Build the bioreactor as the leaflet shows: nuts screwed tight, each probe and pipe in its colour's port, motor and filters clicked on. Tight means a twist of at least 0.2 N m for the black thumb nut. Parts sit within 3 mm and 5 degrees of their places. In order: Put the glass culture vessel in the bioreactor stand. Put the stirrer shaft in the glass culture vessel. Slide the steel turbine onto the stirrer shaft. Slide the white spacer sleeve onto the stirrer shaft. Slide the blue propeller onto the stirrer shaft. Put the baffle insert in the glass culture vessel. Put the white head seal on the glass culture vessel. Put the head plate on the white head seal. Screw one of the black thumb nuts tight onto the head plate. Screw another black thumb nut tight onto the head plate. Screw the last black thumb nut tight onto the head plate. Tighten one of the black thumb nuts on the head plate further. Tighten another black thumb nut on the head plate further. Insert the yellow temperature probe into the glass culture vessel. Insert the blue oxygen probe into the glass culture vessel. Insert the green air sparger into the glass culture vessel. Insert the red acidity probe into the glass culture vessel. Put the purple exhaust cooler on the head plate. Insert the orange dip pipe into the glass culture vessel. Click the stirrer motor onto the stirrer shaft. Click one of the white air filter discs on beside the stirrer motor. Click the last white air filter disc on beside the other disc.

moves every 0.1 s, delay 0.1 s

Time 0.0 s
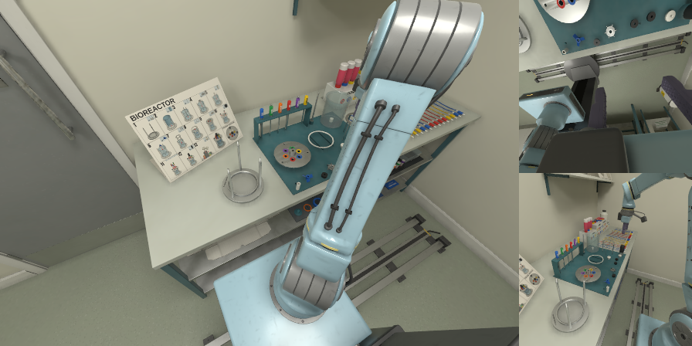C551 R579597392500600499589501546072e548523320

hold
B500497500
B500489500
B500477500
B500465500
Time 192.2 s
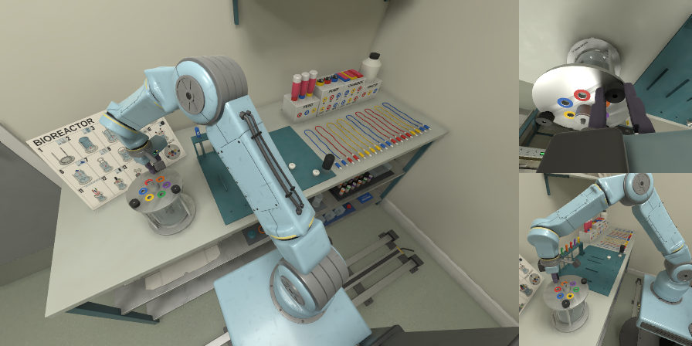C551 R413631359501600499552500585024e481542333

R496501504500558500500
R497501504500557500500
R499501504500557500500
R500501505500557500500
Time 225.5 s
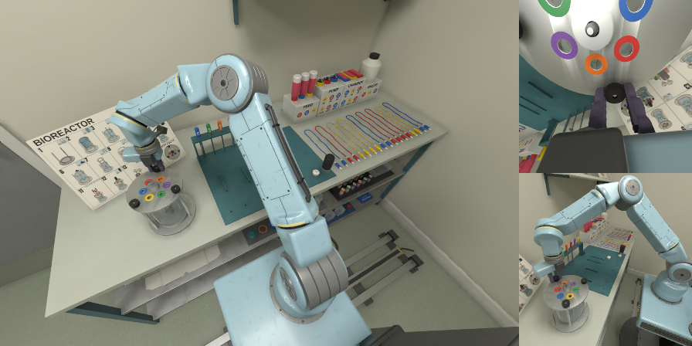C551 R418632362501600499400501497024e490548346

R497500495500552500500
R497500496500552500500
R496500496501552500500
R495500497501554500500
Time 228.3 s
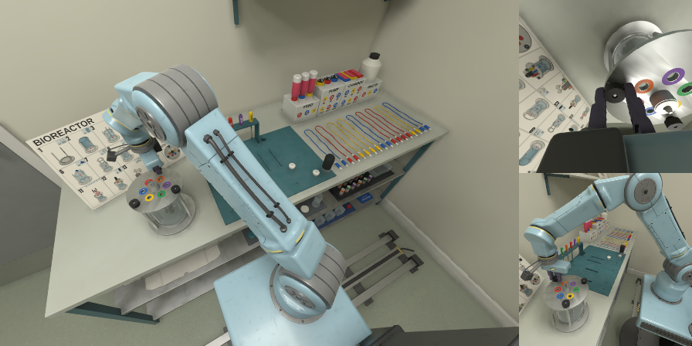C551 R413632364501600499557499418024e470543320

R502500500500519500500
R502500499500507500500
hold
hold
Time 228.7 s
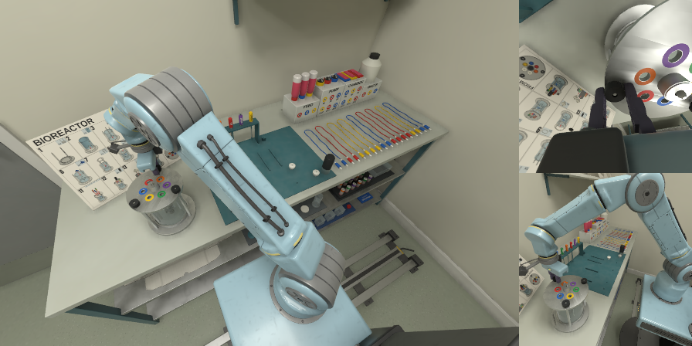C551 R414632365500600500530500405024e469543318

R502500499500510499500
R503500499500520499500
R503501499499523500500e500499498
R504501499499522500500
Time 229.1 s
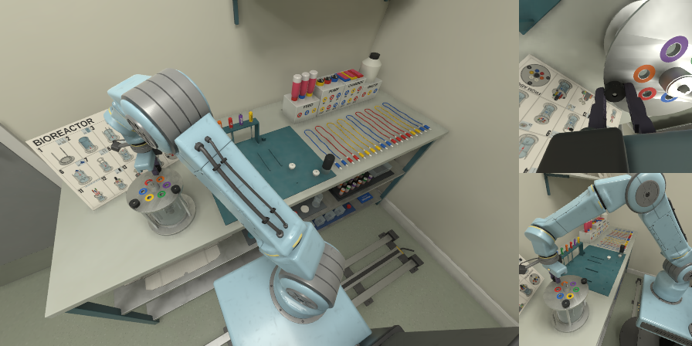C551 R414632365501600500515500401024e468543316

R503501499500515500500
hold
hold
R501500499500502500512
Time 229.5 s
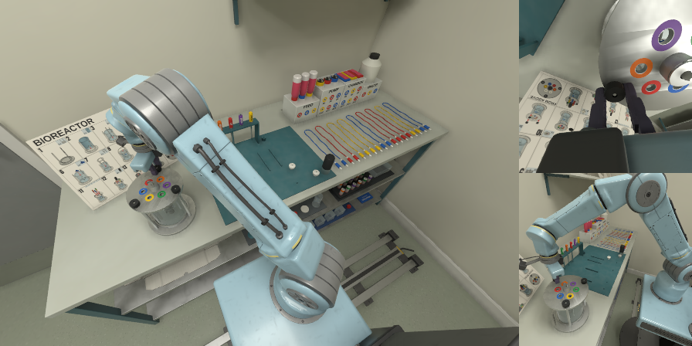C551 R415632365500600500496500400024e468543316

hold
hold
hold
hold
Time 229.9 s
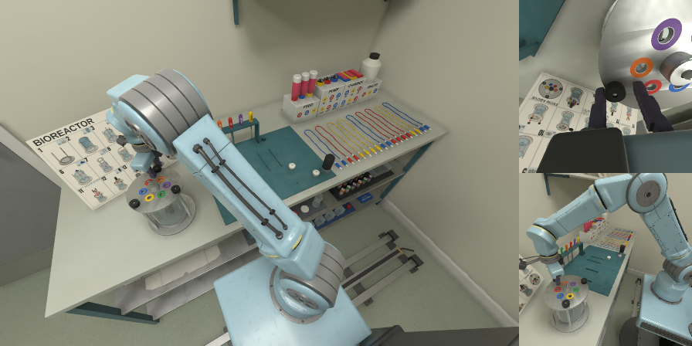C551 R415632365500600500494500400036e468543316

R501500501
R501501503499499499500
hold
hold
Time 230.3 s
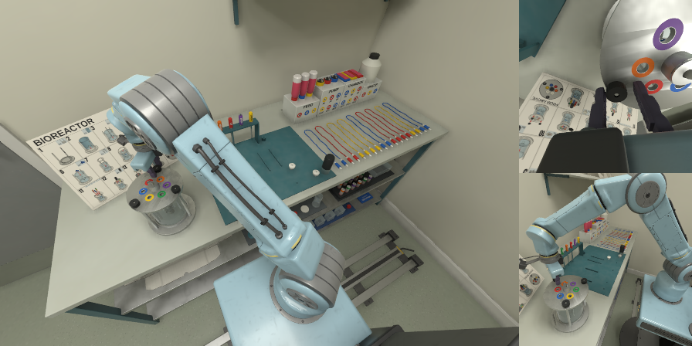C551 R415632366501600499494499400036e468543316

hold
R500486500
R500474499500497500500
R501474495500484501500
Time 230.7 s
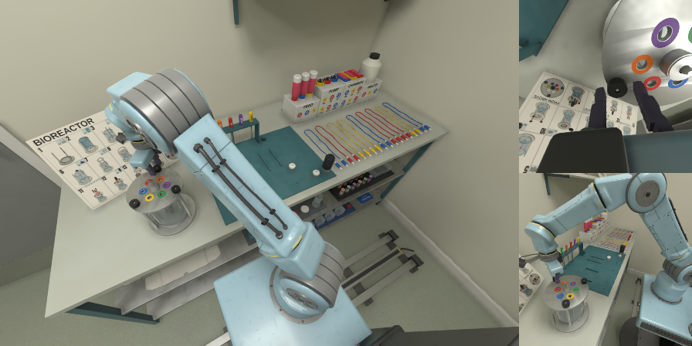C551 R415628366501600499495499400036e468543316

R500483491500470500500
R499489489501461500500
R499491487501458500500
R500491487500456500500
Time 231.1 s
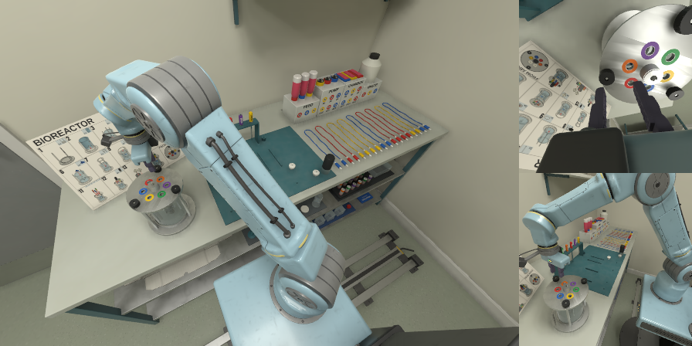C551 R415621362500600500541500409036e473538315

R500493486500456499500
R499493486500456499500
R499493486500456500500
R500494487500457500500
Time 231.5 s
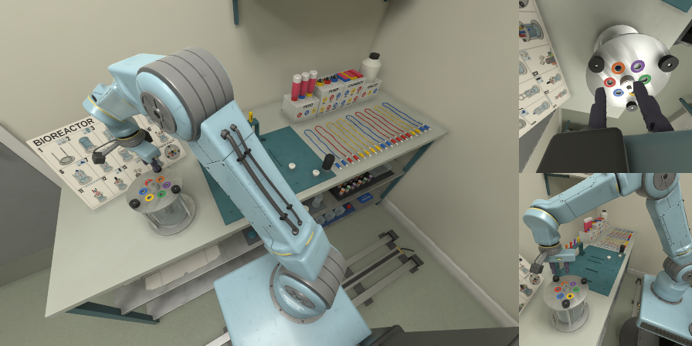C551 R415617356501600500589499454036e477535315

R499495486500457500500
R499496486500456500500
R499498487500456500500
R500499487500456500500
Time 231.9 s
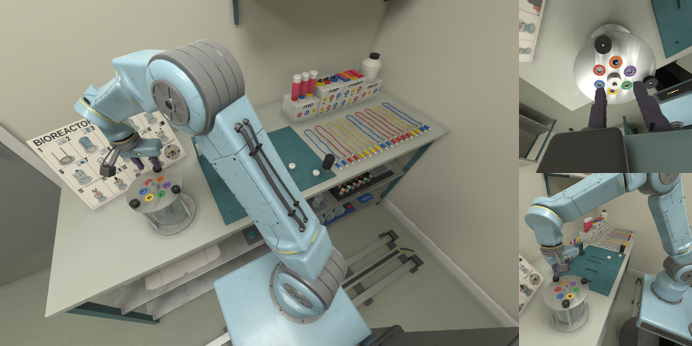C551 R415615350500600500598500518036e481533316

R499499486501457500500
R499500486501457500500
R499500486500455499500e507500507
R500501487500455499500
